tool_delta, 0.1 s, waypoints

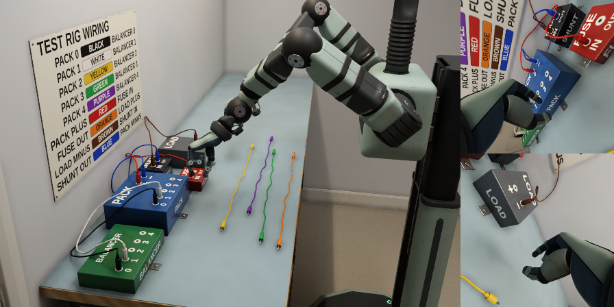R 20 560 1559, 6 93 37, -96 -4 26, 13, tips 13 21 105, 13 57 106, 5 37 63, -8 34 55. L -82 562 1161, -7 93 -36, 99 4 -10, 12, tips 12 -22 104, 13 -57 105, 5 -37 63, -9 -33 55. Base. Camera 678, 0 40 92, 100 -1 0

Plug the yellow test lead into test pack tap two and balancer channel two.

R481474526500478496501t500500500i501501500m500500500r500500500 L470538528500477505499t500500500i500500500m500500500r500500500 B500500500
